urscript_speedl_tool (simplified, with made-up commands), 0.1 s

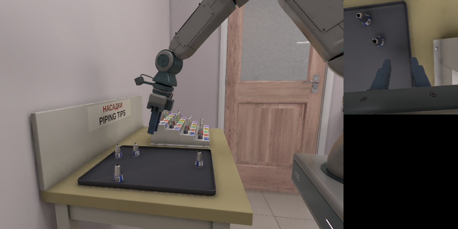R -65 149 628, -26 97 4, 18 1 98, 33. Camera 233, 0 16 99, 100 1 0

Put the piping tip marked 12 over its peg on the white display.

speedl(in_tool([0.093, -0.120, 0.064, 0.00, 0.00, 0.00]), a=5)
rq_move(179)
